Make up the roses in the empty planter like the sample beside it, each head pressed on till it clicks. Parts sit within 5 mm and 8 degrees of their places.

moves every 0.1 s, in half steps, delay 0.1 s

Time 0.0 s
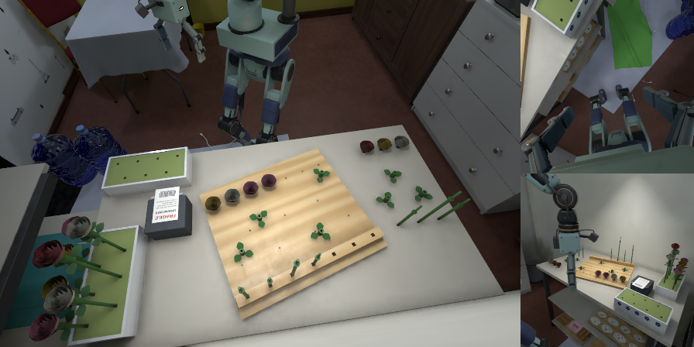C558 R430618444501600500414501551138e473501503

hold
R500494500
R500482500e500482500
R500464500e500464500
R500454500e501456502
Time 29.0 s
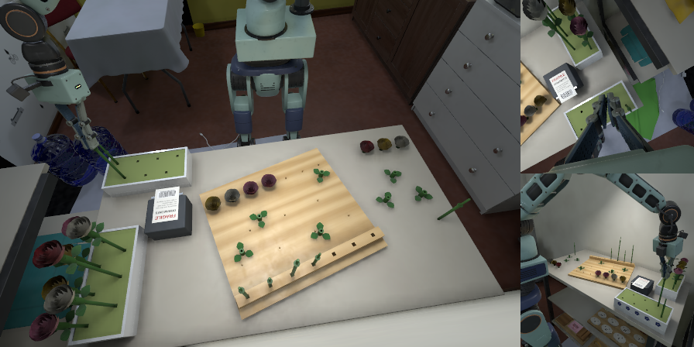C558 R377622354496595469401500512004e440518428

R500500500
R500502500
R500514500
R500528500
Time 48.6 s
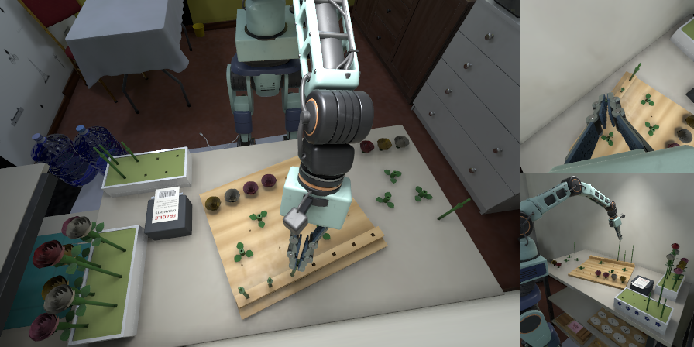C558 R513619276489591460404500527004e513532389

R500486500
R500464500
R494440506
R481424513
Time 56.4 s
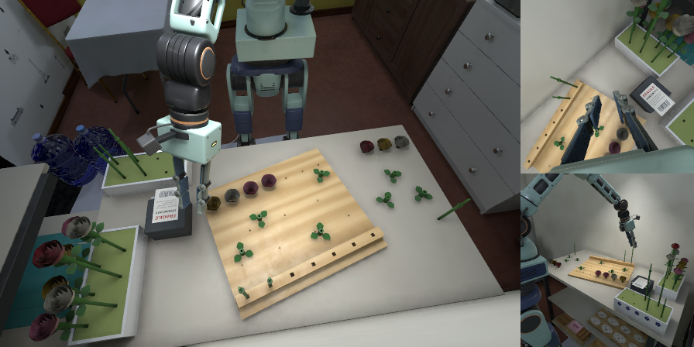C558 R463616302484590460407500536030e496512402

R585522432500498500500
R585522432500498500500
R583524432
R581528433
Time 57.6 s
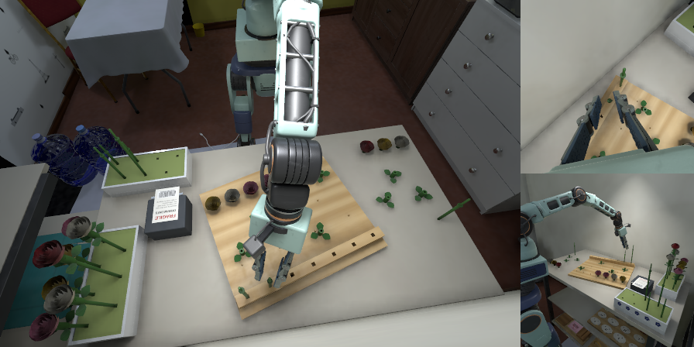C558 R498635273486591461406500534030e511544383

hold
hold
R502526499
R502550499
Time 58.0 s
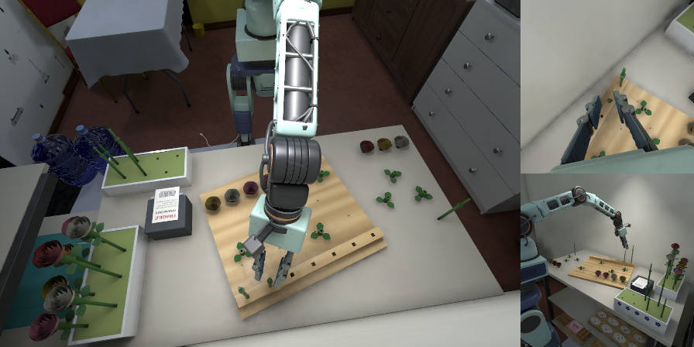C558 R498637273486591460406501534030e511546383

R502552499
R500536500
R500524500
R500516500
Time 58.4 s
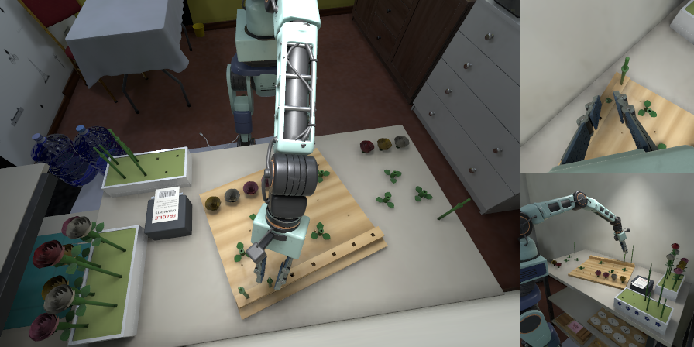C558 R499646272486591460406500534030e511550381

hold
hold
hold
hold
R500500500500500500470
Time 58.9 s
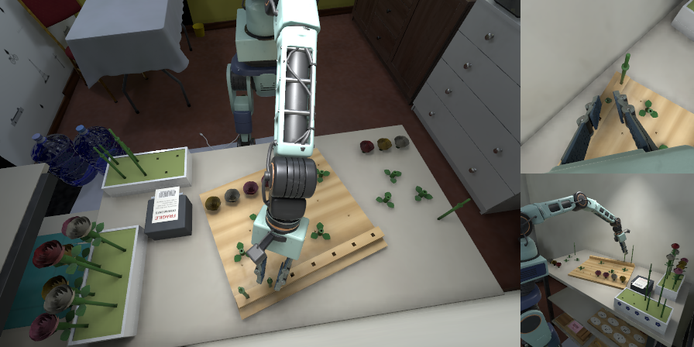C558 R499647272486591460406501534030e511551381

hold
hold
hold
hold
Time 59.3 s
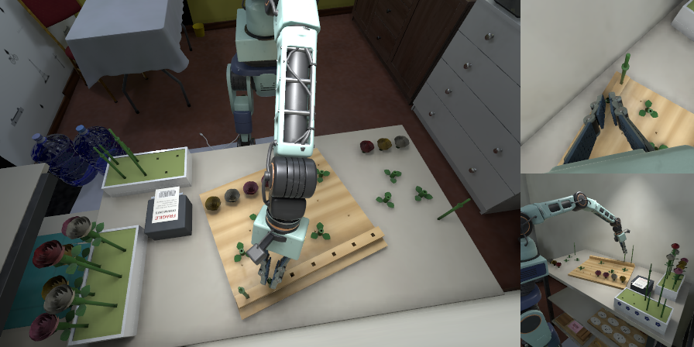C558 R499647273486591460406501534006e511551381

hold
hold
hold
R500496500
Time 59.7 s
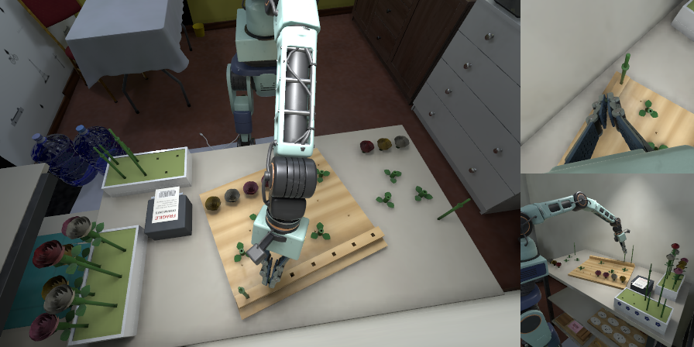C558 R499647273486591460406501534004e511551381

R500476500
R499452503
R489430512
R477424525
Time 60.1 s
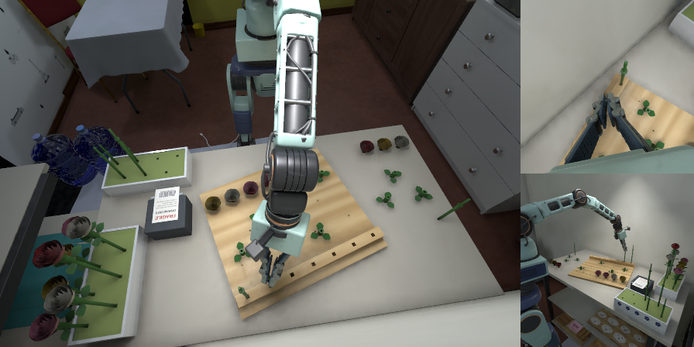C558 R498640273486591460406501534004e511547382

R456438544
R439462565
R430478574502502499500
R428484575
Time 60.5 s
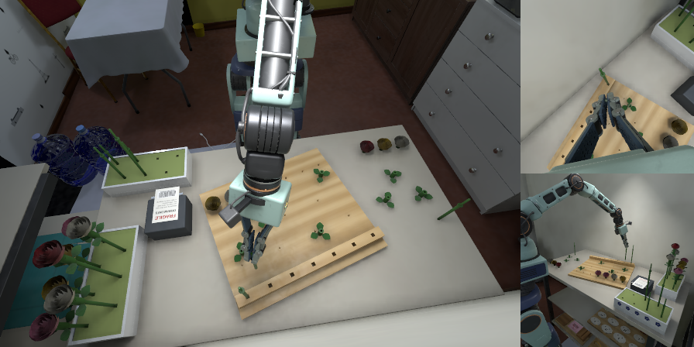C558 R486628286486590460406501535004e506526392

R428490575503504501500
R429492577
R429492577
R428492575500502500500
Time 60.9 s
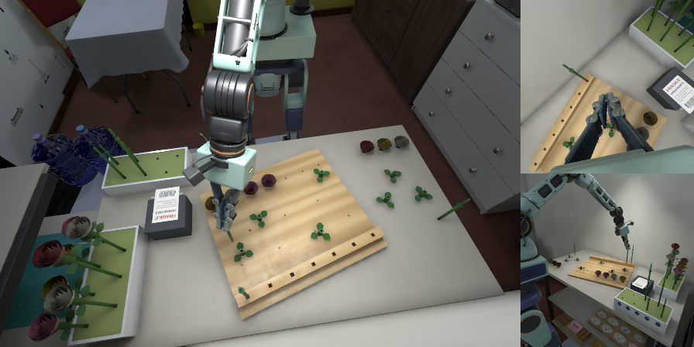C558 R472626301485591460407500536004e501516398

R428492575500504500500
R428492575
R429492577502504499500
R429492577
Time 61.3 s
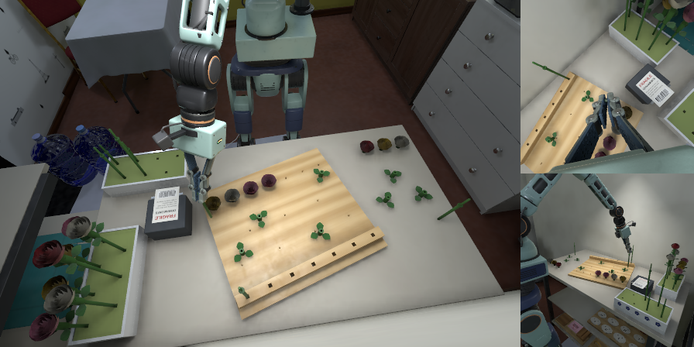C558 R454624320484590460408501539004e489505410

R428492575
R426492575501502502500
R427492577500504500500
R430492574
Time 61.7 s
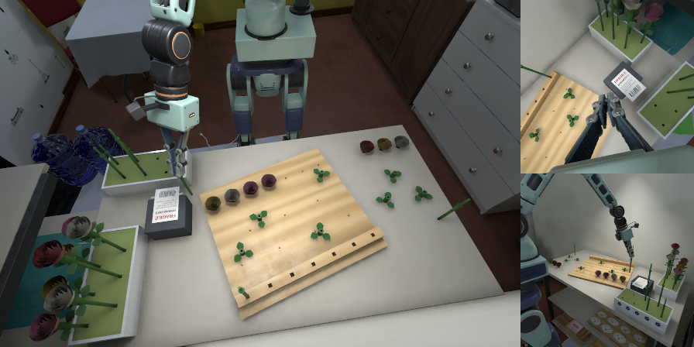C558 R438622336483590460409500540004e479499420

R427494577502502499500
R427494577502504499500
R428492575500504500500
R429494577
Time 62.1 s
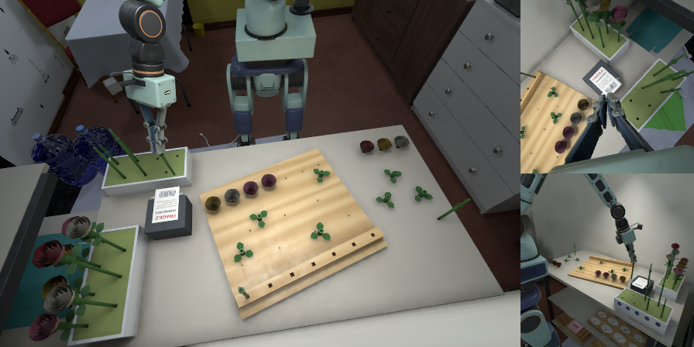C558 R423621353482590461409500542004e470496432

R428496575500502500500
R430504574
R436516568
R447530556501502502500
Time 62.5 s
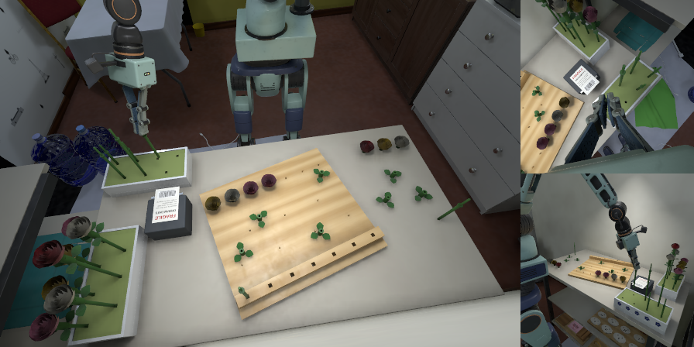C558 R409621367482590461410500543004e463496440

R469538534
R489538512
R499524503
R500510500
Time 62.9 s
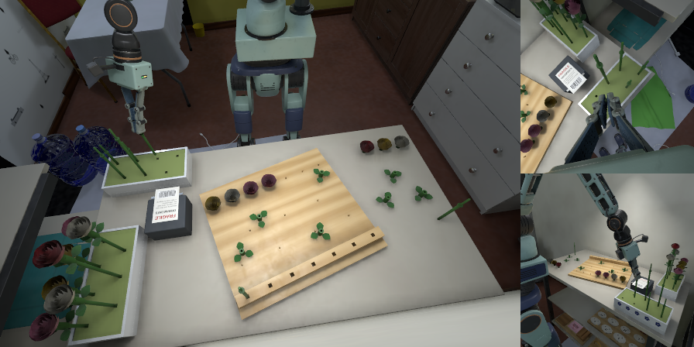C558 R403629374481590462410500544004e454499443

hold
hold
R492514507
R485528513
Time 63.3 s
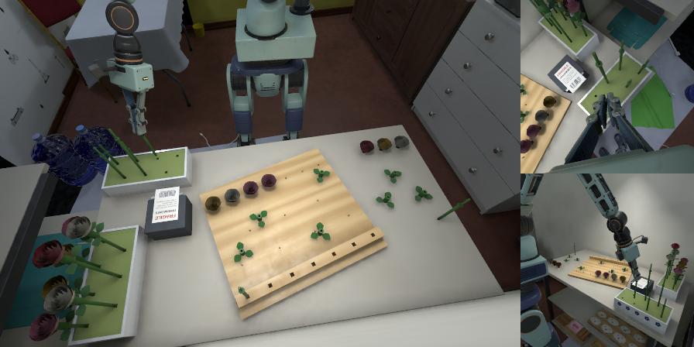C558 R403630374481590462410499544004e453500443

R488528508
R497522503
R502518499
R500516500
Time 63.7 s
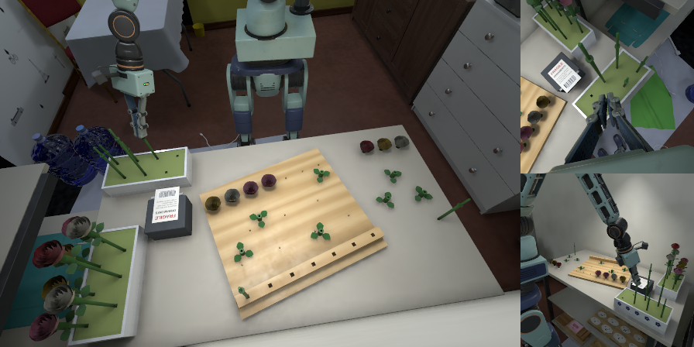C558 R401635375481590462410499544004e449502443

R500510500
hold
hold
hold
R500514500
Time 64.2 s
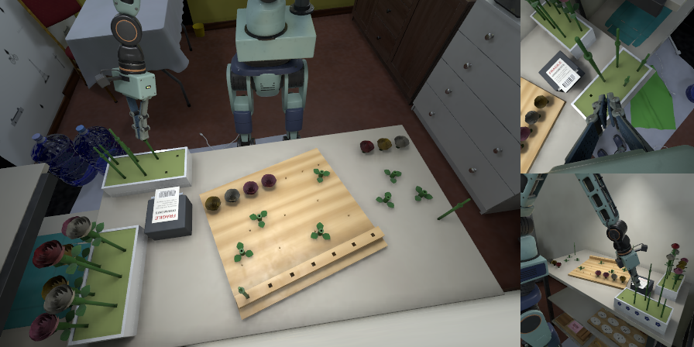C558 R401637375481590462410499544004e447504442

R500528500
R497532499
R498530501
R500520500
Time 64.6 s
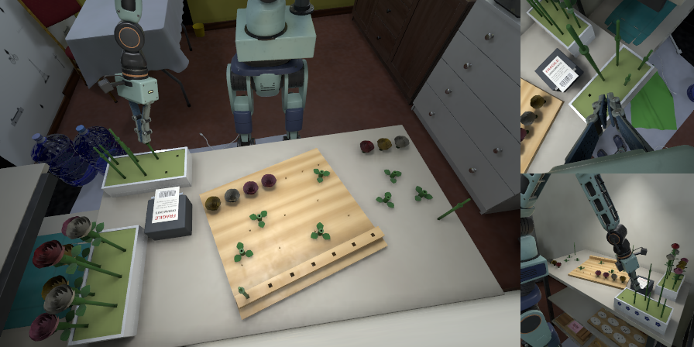C558 R401642375481590462410499544004e444506441

R500514500500500500500
hold
hold
R500500500
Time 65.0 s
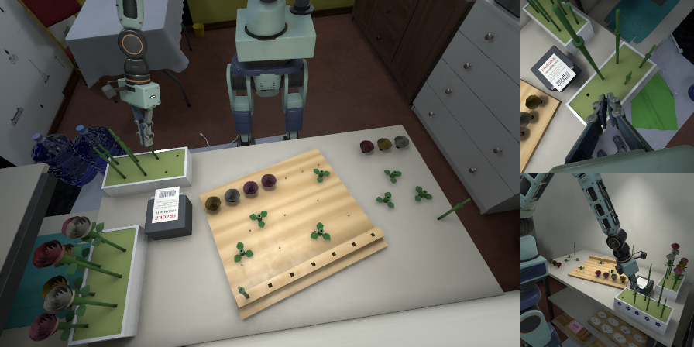C558 R401645375481591462410500544004e442509441

hold
R500500500502500499514
hold
hold
hold
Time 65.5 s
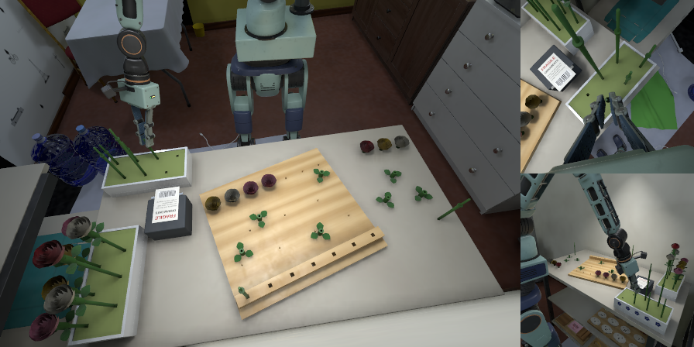C558 R401645375481591463410499544018e442508440

R500496500
R500474500
R501448497500500500510
R513430483
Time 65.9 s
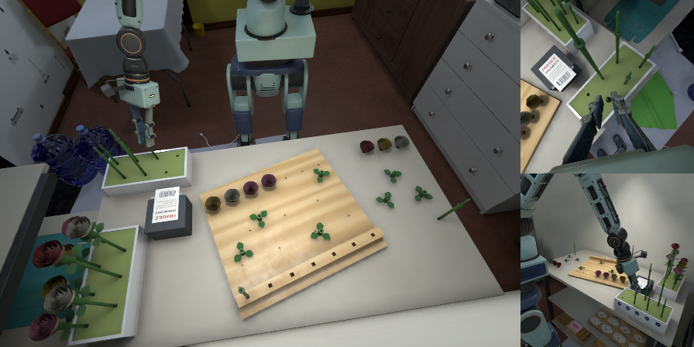C558 R401641375481591463410499544020e446505441

R530426463
R547442438500498500500
R558462421498496501500
R564476413498496501500
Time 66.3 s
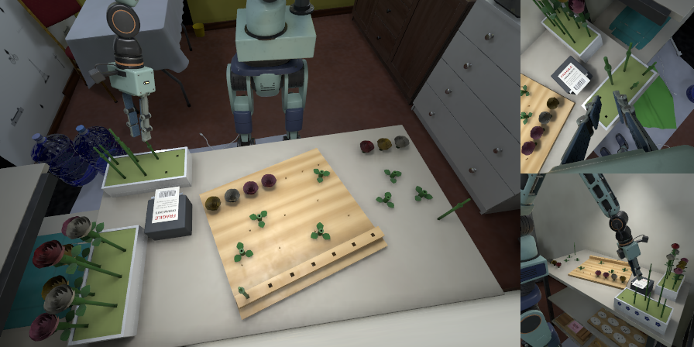C558 R409627365482591462410500543030e459499436

R566480413498496501500
R569484411498494501500
R566488413496494501500
R565486411496494501500
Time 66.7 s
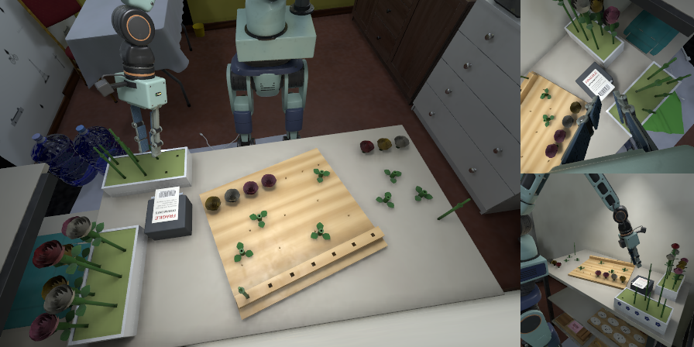C558 R421624349483590460408500540030e467499428

R566484413496494501500
R569484411496494501500
R568486412496494501500
R566486413496494501500
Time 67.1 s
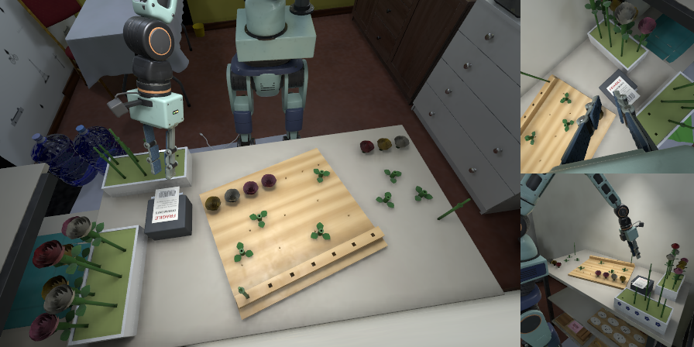C558 R438620327484589457407500536030e479502416

R566486413498494501500
R566486413496494501500
R567486410496494501500
R566486414496494501500
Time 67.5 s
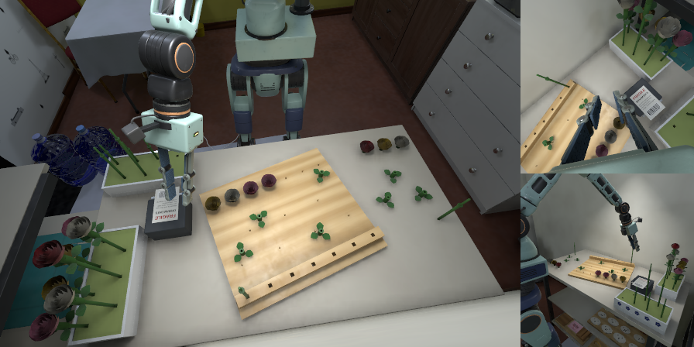C558 R450617310485588455405500532030e486507409

R564484415496496501500
R566486413496496501500
R567488410496494501500
R566490413496494499500
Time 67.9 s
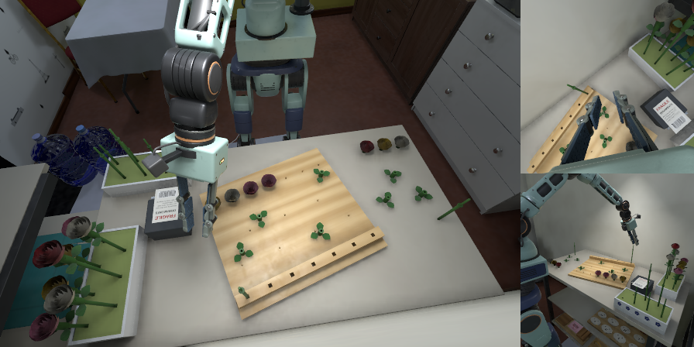C558 R465614290486587453404500528030e494515399

R564494415496496499500
R560508421
R552524430496498501500
R532534456
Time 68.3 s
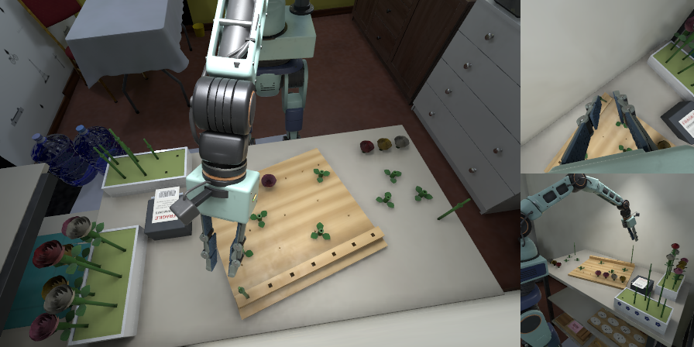C558 R479613272488587452403500525030e500529389

R513538483
R501524497
hold
hold
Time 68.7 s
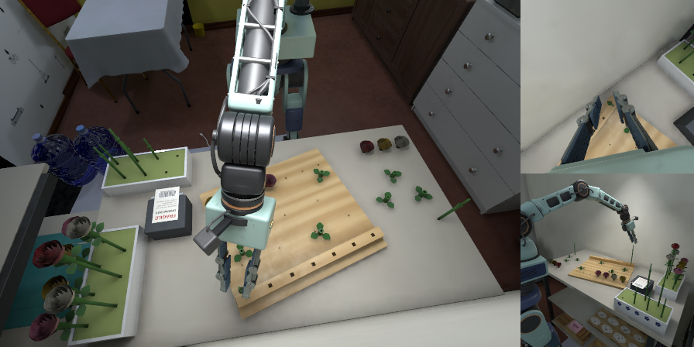C558 R483620266487586450403500525030e501538385

hold
hold
hold
R502526499
R503550497
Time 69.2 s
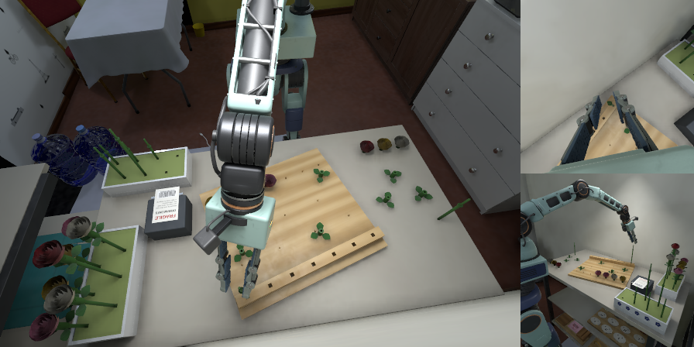C558 R483620266488586450403500525030e501537385

R503552497
R502538499
R501524502
R500516500
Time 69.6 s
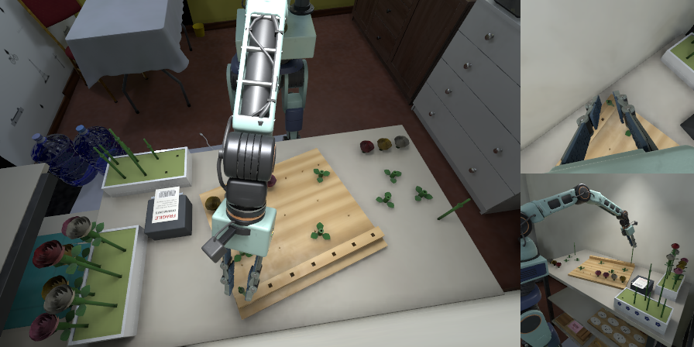C558 R484630266487586450403500525030e502542383

hold
hold
hold
hold
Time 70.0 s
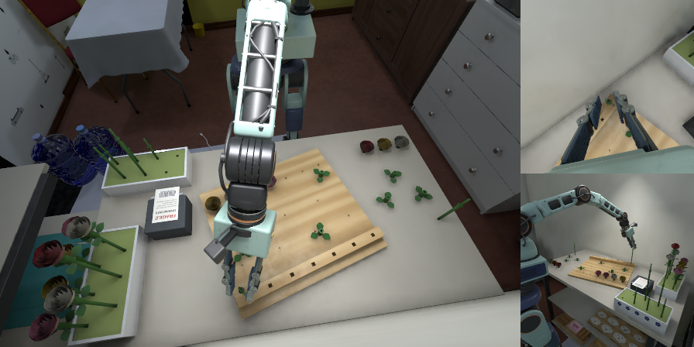C558 R484632266487586450403500525030e502543383

R500500500500500500470
hold
hold
hold
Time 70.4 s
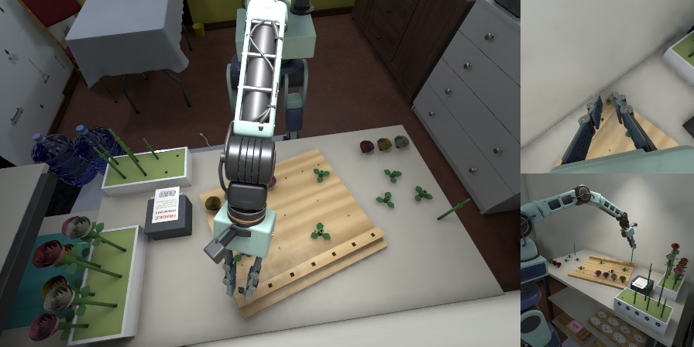C558 R484632266487586450403500525014e502543383

hold
hold
R500496500
R500476500
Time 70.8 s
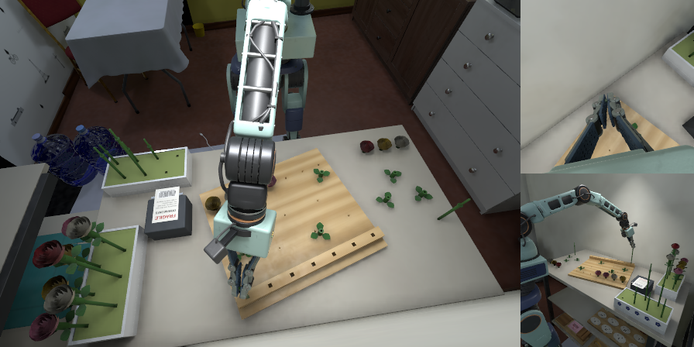C558 R484632266487586450403500525004e502543383

R499452503
R490430514
R479422526
R462438551
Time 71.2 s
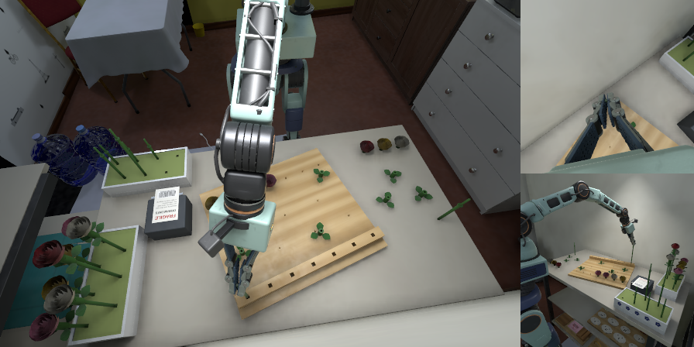C558 R482620268487585449403500525004e501533387

R448460570
R441478581502502499500
R437484582
R438488584502502499500
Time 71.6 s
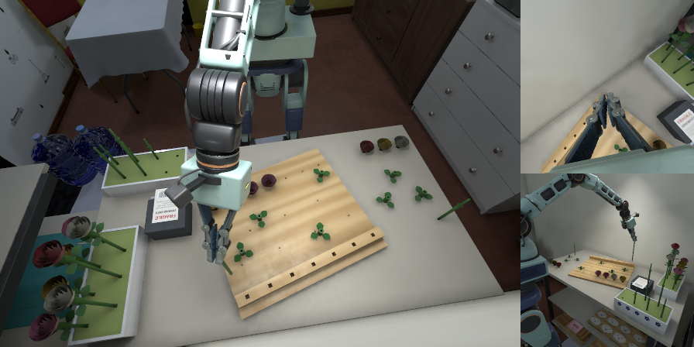C558 R473612281487585449403501525004e497520395

R438490584500504500500
R437492582
R438492584503502501500
R436490585503502501500
